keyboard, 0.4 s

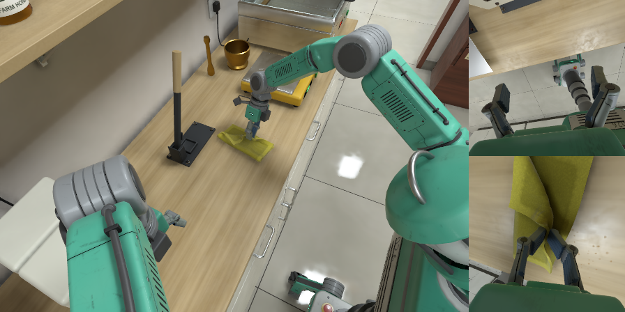R 26 802 687, -21 94 -27, 59 34 73, 5. L -153 480 146, 0 100 0, 48 0 88, 116. Base. Camera 828, -4 80 60, 100 4 0

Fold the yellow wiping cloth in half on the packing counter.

R> f1 x5
